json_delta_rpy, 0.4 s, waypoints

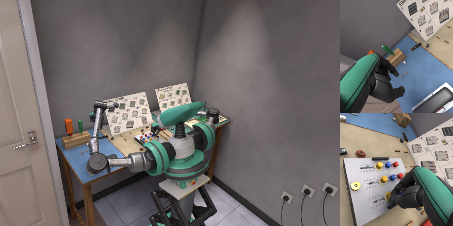R 467 -132 66, 2 2 -100, 70 71 3, 0, tips 15 40 125, 16 52 126, 6 44 74, -10 40 66, -21 40 59. L 472 330 292, 0 0 -100, -99 17 0, 15, tips 15 -26 124, 15 -68 125, 6 -44 74, -9 -40 66, -21 -39 60. Base. Camera -739 862 1065, 65 -61 -45, -65 -76 8

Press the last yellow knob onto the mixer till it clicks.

{"right": {"position": {"x": -0.2, "y": 0.2, "z": -11.3}, "thumb": {"thumb_x": 1.0, "thumb_y": 8.0, "thumb_z": -3.5}, "index": {"index_x": 2.1, "index_y": -9.8, "index_z": -3.2}, "middle": {"middle_x": 0.0, "middle_y": 0.1, "middle_z": -4.8}, "ring": {"ring_x": 0.0, "ring_y": 0.0, "ring_z": -3.5}, "little": {"little_x": -0.1, "little_y": 0.1, "little_z": -3.0}}, "left": {"position": {"x": 0.0, "y": -0.1, "z": 0.0}, "rotation": {"roll": 0.0, "pitch": 0.1, "yaw": -0.1}, "thumb": {"thumb_x": 0.1, "thumb_y": 0.8, "thumb_z": 0.0}, "index": {"index_x": -0.2, "index_y": 0.3, "index_z": -0.1}, "middle": {"middle_x": -0.1, "middle_y": -0.2, "middle_z": 0.2}, "ring": {"ring_x": 0.0, "ring_y": -0.1, "ring_z": 0.0}, "little": {"little_x": 0.2, "little_y": 0.1, "little_z": 0.0}}, "base": {"forward": -0.1, "left": -0.1, "turn_left": 0.0}}
